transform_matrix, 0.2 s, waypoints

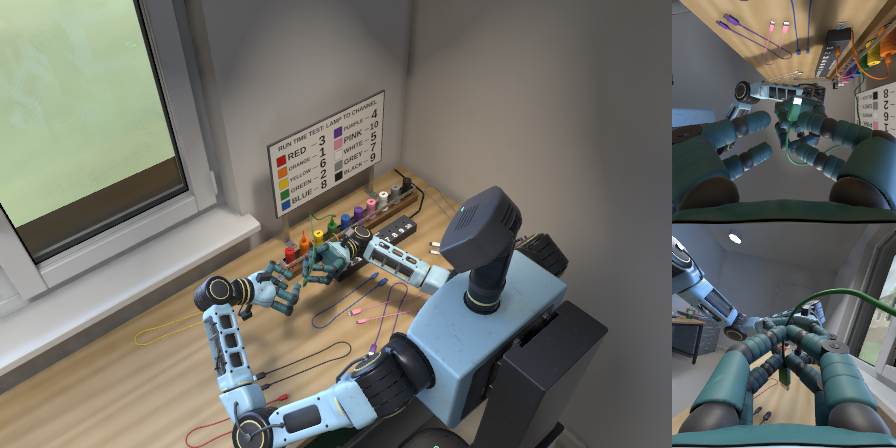R 448 116 258, -26 90 35, 95 16 28, 0, tips 18 -3 132, 19 8 132, -19 8 132, -19 -9 132. L 446 167 242, -13 -88 -45, 99 -16 2, 22, tips 19 19 109, 19 -19 109, -19 -20 109, -19 19 109. Base. Camera -286 624 1294, 56 -44 -70, -64 -77 -2
right matrix: -0.194 0.947 -0.255 0.448 -0.398 0.162 0.903 0.116 0.897 0.277 0.346 0.258; gripper: 0.000; thumb: 0.018 -0.003 0.132; index: 0.019 0.008 0.132; middle: -0.019 0.008 0.132; ring: -0.019 -0.009 0.132
left matrix: 0.091 0.987 -0.130 0.446 0.440 -0.157 -0.884 0.167 -0.893 0.023 -0.449 0.242; gripper: 0.022; thumb: 0.019 0.019 0.109; index: 0.019 -0.019 0.109; middle: -0.019 -0.020 0.109; ring: -0.019 0.019 0.109
base: 0.000 0.000 0.000

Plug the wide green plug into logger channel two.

right matrix: -0.114 0.899 -0.424 0.439 -0.428 0.341 0.837 0.099 0.897 0.276 0.346 0.259; thumb: 0.018 0.007 0.126; index: 0.019 -0.009 0.124; middle: -0.019 -0.007 0.124; ring: -0.019 0.006 0.124
left matrix: 0.129 0.969 -0.210 0.440 0.327 -0.241 -0.914 0.148 -0.936 0.050 -0.348 0.220; ring: -0.019 0.019 0.110
